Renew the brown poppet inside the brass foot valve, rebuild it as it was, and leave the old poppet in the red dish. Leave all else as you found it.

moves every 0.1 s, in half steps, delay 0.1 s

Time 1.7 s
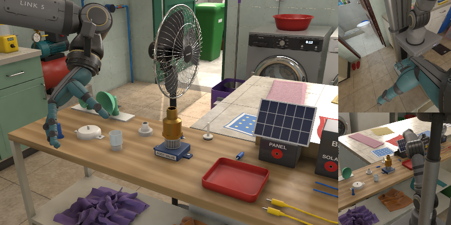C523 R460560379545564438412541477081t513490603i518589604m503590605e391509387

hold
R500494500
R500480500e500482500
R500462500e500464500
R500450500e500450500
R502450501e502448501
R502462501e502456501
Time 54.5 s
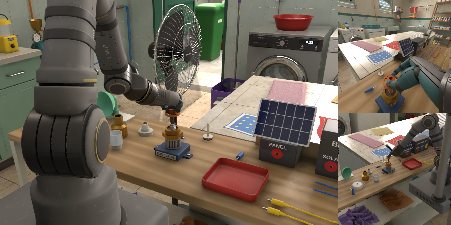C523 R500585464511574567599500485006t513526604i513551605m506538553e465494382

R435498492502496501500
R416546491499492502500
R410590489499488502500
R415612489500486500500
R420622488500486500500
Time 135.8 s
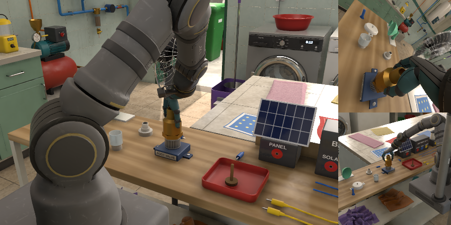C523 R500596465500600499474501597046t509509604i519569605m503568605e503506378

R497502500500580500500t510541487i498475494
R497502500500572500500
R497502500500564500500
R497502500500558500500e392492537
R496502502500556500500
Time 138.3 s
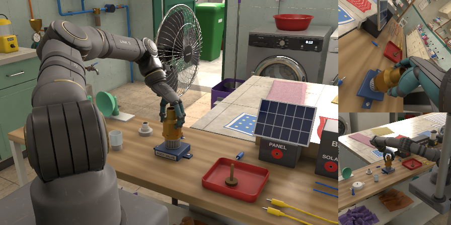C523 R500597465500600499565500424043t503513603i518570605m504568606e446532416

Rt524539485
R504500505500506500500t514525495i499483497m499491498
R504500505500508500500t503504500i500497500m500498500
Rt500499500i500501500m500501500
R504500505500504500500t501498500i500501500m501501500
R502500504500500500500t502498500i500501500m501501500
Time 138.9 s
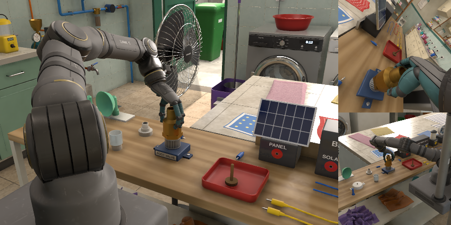C523 R500597465500600499562499422047t502511603i518572605m503570606e447533416

R502500501500502500500t502498500i500502500m500502500
R502494501500498500500t505492500i500507500m500506499
R502482501500488500500t508486500i500513500m500512499
R500464500502474501500t508484501i500514499m500515500
R501444498502464501500m500511500
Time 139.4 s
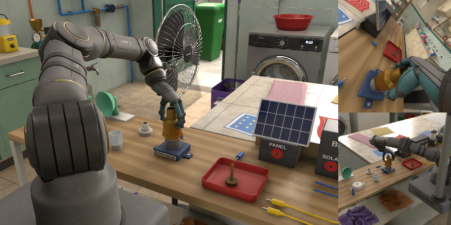C523 R500595466500600499565499424069t508500604i518584606m503580605e446531415

R501428498502456501500t503496500i500502499m500504500
R501414498506444499500i500499500m500499499
R503410500514432498500i500497501m500498500
R504424498529422496500m500499500
R505444496541414497500
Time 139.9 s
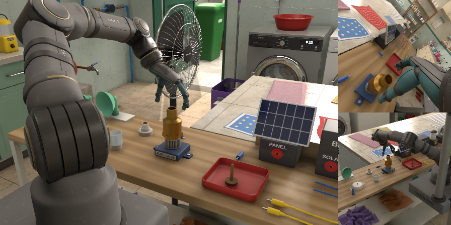C523 R500578466500600505590503457081t512493604i518587605m503586605e439513402

R506460495550410498500
R506468495550410498500
R507474497550416498500
R506480499543428498500
R504484501533448498500
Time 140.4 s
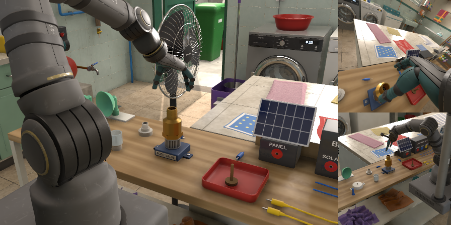C523 R500570466488593534598506519080t512493604i518585605m503586605e446495380

R504488501522466500500
hold
hold
hold
hold
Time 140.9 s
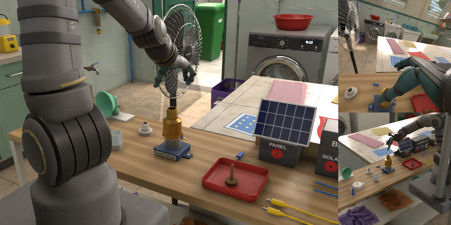C523 R501567467478587544590501544080t512493604i518585605m503586605e459490370

hold
hold
hold
hold
hold
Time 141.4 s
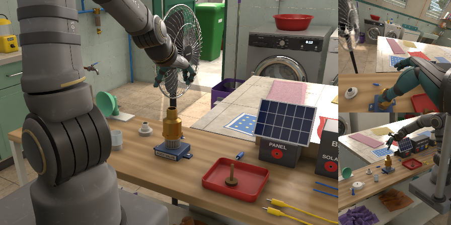C523 R501567467478587544590501544080t512493604i518585605m503586605e459490370

hold
R503500500
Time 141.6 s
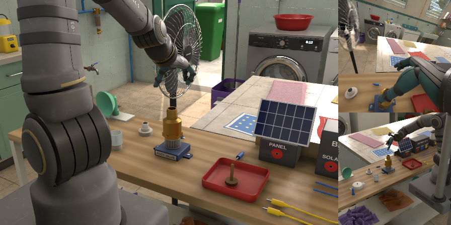C523 R501567467478587544590501544080t512493604i518585605m503586605e459490370

hold
hold
hold
hold
hold
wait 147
done
